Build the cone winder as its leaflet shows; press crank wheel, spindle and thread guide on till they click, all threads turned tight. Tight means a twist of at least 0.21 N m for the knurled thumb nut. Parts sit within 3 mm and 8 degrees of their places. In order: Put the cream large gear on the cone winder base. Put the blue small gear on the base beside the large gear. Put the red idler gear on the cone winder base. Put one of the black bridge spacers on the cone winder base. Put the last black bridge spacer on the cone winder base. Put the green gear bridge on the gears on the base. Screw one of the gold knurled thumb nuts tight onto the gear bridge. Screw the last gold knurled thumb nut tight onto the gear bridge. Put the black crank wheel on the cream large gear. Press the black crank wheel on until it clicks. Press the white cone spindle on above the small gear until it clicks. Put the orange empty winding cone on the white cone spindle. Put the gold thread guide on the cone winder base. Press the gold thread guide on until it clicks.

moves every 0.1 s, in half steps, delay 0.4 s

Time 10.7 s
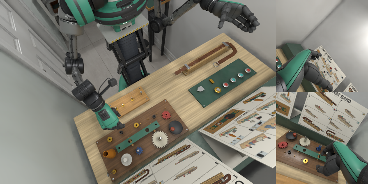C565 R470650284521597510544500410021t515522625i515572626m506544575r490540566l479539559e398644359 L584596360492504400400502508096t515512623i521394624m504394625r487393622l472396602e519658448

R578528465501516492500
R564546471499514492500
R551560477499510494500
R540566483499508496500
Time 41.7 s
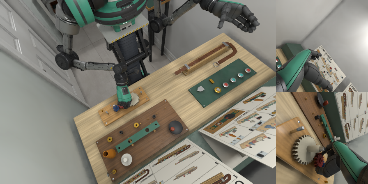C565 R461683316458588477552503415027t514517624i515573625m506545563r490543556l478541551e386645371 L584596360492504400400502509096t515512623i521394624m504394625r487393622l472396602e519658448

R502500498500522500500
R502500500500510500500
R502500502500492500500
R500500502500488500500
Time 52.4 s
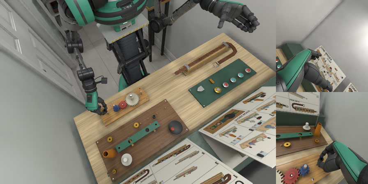C565 R438673304529595491477498403003t515535624i516562625m507545562r490543555l478542551e386651402 L584596360492504400400502509096t515512623i521394624m504394625r487393622l472396602e519658448

R500510500
R500510500
R500510500
R500510500
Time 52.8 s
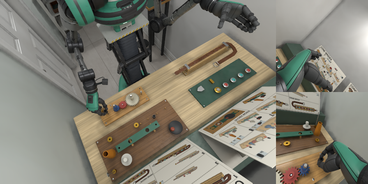C565 R438675304529595491477498403003t515535624i516562625m507545562r490543555l478542551e386651403 L584596360492504400400502509096t515512623i521394624m504394625r487393622l472396602e519658448

R500510500
R500510500
R500510500
R500510500e494496501
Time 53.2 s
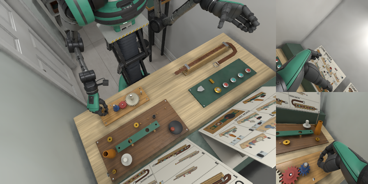C565 R438678304529595491477498403003t515535624i516562625m507545562r490543555l478542551e386651404 L584596360492504400400502509096t515512623i521394624m504394625r487393622l472396602e519658448

R500510500e494496501
R500510500
R500512502
R500512502
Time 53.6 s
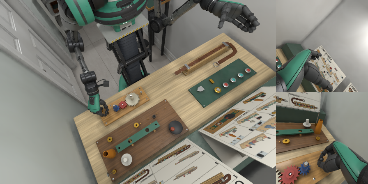C565 R438680304529595491477498403003t515535624i516562625m507545562r490543555l478542551e386651405 L584596360492504400400502509096t515512623i521394624m504394625r487393622l472396602e519658448

R500510500
R500510500
R500510500
R500510500
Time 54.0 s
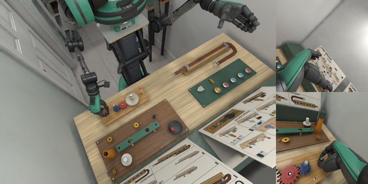C565 R438682304529595491477498403003t515535624i516562625m507545562r490543555l478542551e386650405 L584596360492504400400502509096t515512623i521394624m504394625r487393622l472396602e519658448

R500510500
R500510500t503516494
hold
R500500500
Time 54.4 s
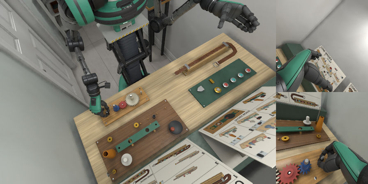C565 R438685304529595491477498403003t515535624i516562625m507545562r490543555l478542551e386650406 L584596360492504400400502509096t515512623i521394624m504394625r487393622l472396602e519658448

hold
hold
R500500500
hold
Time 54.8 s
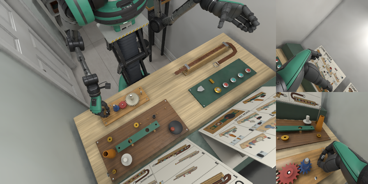C565 R438686304529595491477498403003t516536624i516562625m507545562r490543555l478542551e386650406 L584596361491504400400502509096t515512623i521394624m504394625r487393622l472396602e519658448

hold
Rt501512496i501488496
Rt500504499i500496499
Rt500499500i500501500
Rt500499500
Rt500498500i500502500
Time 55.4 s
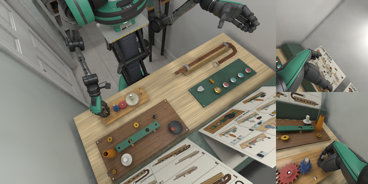C565 R438686304529595491477498403003t516536624i516562625m507545562r490543555l478542551e386651406 L584596360492504400400502509096t515512623i521394624m504394625r487393622l472396602e519658448

Rt500498500i500502500
Rt500493500i500505500m500500502r500499501l500499501
Rt500493500m500499506r500499502
Ri500502500m500498507r500498506l500499504
Rt499497500m500499507r500499504l501497505
R500496500m499500506r501497504l501499506
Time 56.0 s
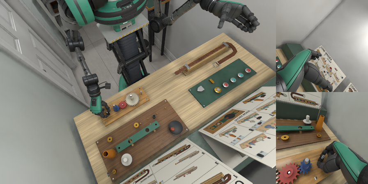C565 R438686304529595491477498403007t516533624i516565625m507545562r490543555l478542551e386651406 L584596360492504400400502509096t515512623i521394624m504394625r487393622l472396602e519658448

R500486500m500500502r500499505
R500472500m500500502l500501503
R500450500i499500500r500501503
R502432498500498498500t500498500i499502500l501500501
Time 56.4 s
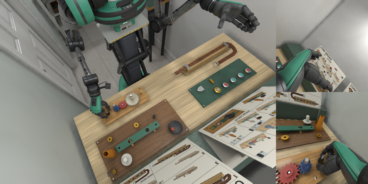C565 R438686304529595491477498403015t516526624i516568625m507543570r490541560l478540554e386651406 L584596360492504400400502509096t515512623i521394624m504394625r487393622l472396602e519658448

R511428498500492500500m500501501
R521434496500486500500t500498500i500502500
R536452494502480500500l500499500
R546472492502472500500
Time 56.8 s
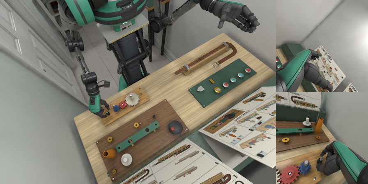C565 R438680304529595491477498403015t515525624i515568625m507543573r490540565l478540559e386650405 L584596360491504400400502509096t515512623i521394624m504394625r487393622l472396602e519658448

R555488490500466500500
R559496489500464498500
R563500489500462498500
R563500489502462498500
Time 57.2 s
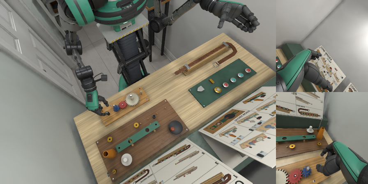C565 R442666303530595494486498401019t515523624i515571625m507544574r490540566l479539559e385650397 L584596360492504400400502509096t515512623i521394624m504394625r487393622l472396602e519658448

R561500491502462498500
R561500489500462498500
R563500489500462500500
R563500489500464500500
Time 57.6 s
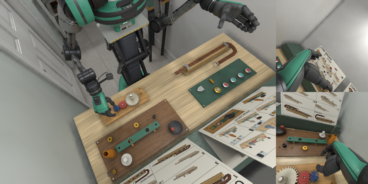C565 R455665302531595502512498401019t515523624i515571625m507544574r490540566l479539559e385649386 L584596360492504400400502509096t515512623i521394624m504394625r487393622l472396602e519658448

R561500489500464498500
R563500489500462498500
R563500489500462498500
R563500489500462498500
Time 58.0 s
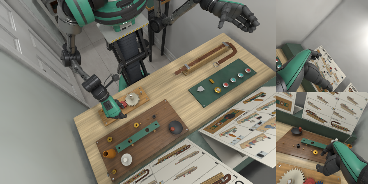C565 R468665300528595512540500408019t515523624i515571625m507544574r490540566l479539559e389648374 L584596360492504400400502509096t515512623i521394624m504394625r487393622l472396602e519658448

R563500489500462500500
R565500490500464500500
R563500491500464498500
R561504491500466498500
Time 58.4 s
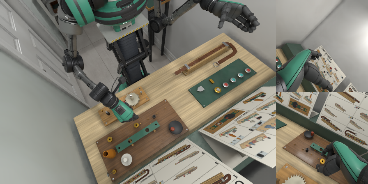C565 R482665298524595520563500423019t515523624i515571625m507544574r490540566l479539559e396645363 L584596360492504400400502509096t515512623i521394624m504394625r487393622l472396602e519658448

R550516493500470500500
R540532495500476500500
R525544496500486500500
R514548499500492500500
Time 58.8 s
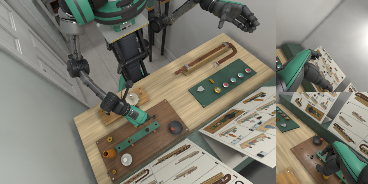C565 R495665296518595526582500443019t515523624i515571625m507544574r490540566l479539559e408642353 L584596360492504400400502508096t515512623i521394624m504394625r487393622l472396602e519658448

R504540499
R500530500
R498516500
hold
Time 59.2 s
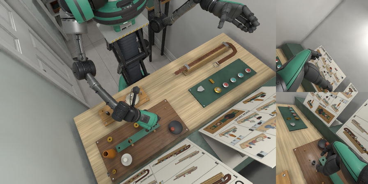C565 R504671295512595529591501459019t515523624i515571625m507544574r490540566l479539559e418639349 L584596360492504400400502509096t515512623i521394624m504394625r487393622l472396602e519658448

hold
hold
R501508504
R504518509
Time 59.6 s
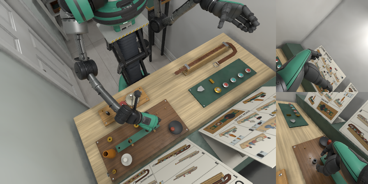C565 R505678295512595530592501461019t515523624i515571625m507544574r490540566l479539559e419640349 L584596360492504400400502509096t515512623i521394624m504394625r487393622l472396602e519658448

R508526512498500500500
R508530512
R506532513
R504528511t500503500i500498500
R503518507t500505500i500495500
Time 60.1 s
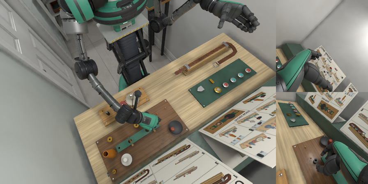C565 R505680296512595529592501461019t515523624i515571625m507544574r490540566l479539559e419641350 L584596360492504400400502509096t515512623i521394624m504394625r487393622l472396602e519658448

R502508502
Rt500504500i500495500
Rt500504500i500495500
R500500500t500504500i500495500
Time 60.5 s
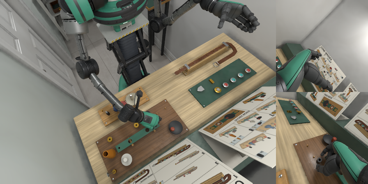C565 R506686298512595529592500461019t515524624i515571625m507544574r490540566l479539559e419643352 L584596360492504400400502509096t515512623i521394624m504394625r487393622l472396602e519658448

Rt500504500i500495500
Rt500504500i501495500
Rt500501500i500498500
Rt500507498i501493498m500500499r500500499l500500499
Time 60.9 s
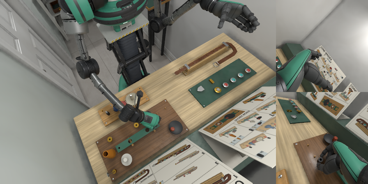C565 R507687298512595529592500460010t515529624i515564625m507544574r490540566l479539559e420643353 L584596360492504400400502509096t515512623i521394624m504394625r487393622l472396602e519658448

Rt501513496i502487495m500500497r500500497l501500497
Rt502517494i503484493
Rm500500497r500500497l501501497
R500498502t502517494i503484494m500500497r500500497l501501497
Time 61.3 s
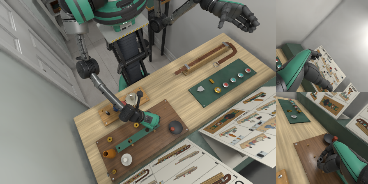C565 R507687298512595529592500460006t515532625i516561626m507544574r490540566l479539559e420643353 L584596360492504400400502509096t515512623i521394624m504394625r487393622l472396602e519658448

R497488504m500500497
R495476507m500500497r500500497l500500498
R490460519500504500500
R484446534t503516495i502483494m500500497r499501497l500500498
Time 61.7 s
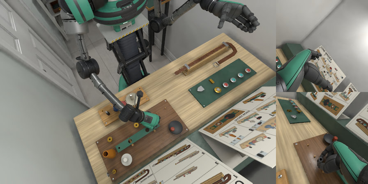C565 R507688298512595529592500460003t515533624i516560625m507544571r490540563l479539556e420643353 L584596360491504400400502509096t515512623i521394624m504394625r487393622l472396602e519658448

R475436548500506500500
R468436563502508500500m500500497l500501499
R462448574502510500500
R457462581502510500500m500501498r500501499l500501499
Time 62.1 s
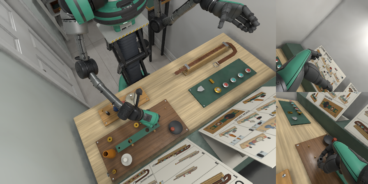C565 R506683300513595528591500459003t514534624i517560625m507544568r491540559l479540553e417643353 L584596360491504400400502509096t515512623i521394624m504394625r487393622l472396602e519658448

R456480585502510500500
R457494581502510500500
R463506568502510500500r500501499l500501499
R472510552502506502500
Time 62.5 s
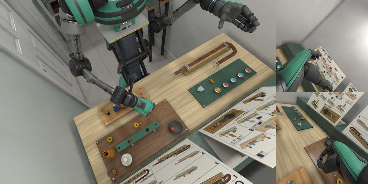C565 R499670313514595527589500454003t515534624i516560625m507544564r490541557l479541552e405646359 L584596360491504400400502509096t515512623i521394624m504394625r487393622l472396602e519658448

R484512532502504502500
R493510515
R499506506502500500500
hold
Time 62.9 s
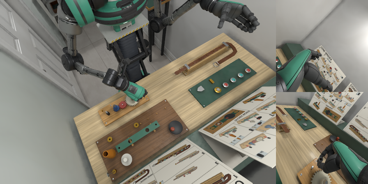C565 R490668329517595526585500447004t515534624i516560625m507545563r490542556l478541551e391647370 L584596360491504400400502509096t515512623i521394624m504394625r487393622l472396602e519658448

R500500500
hold
R500500500
R502504500500500498500
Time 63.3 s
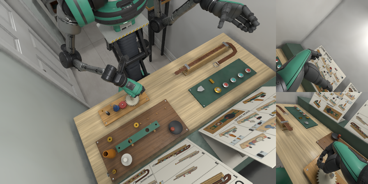C565 R487670333516595526583501445004t515534624i516560625m507545563r490542556l478542550e388647374 L584596360491504400400502509096t515512623i521394624m504394625r487393622l472396602e519658448

R502508500501500494500t504517494r500501500
R502510500
R500510500
R500510500
R500510500
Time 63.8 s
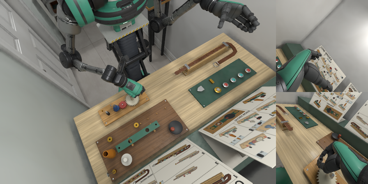C565 R488671333517595526584501445004t515534624i516560625m507545563r490542556l478542550e388647374 L584596360492504400400502509096t515512623i521394624m504394625r487393622l472396602e519658448

R500510500
R500512500
R500512500
R500510500
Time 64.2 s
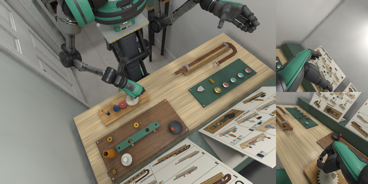C565 R488673333519594527584499445004t516534624i516560625m507545563r490543556l478542550e388647375 L584596360492504400400502509096t515512623i521394624m504394625r487393622l472396602e519658448

R500510500
R500510500
R500510500
R500510500
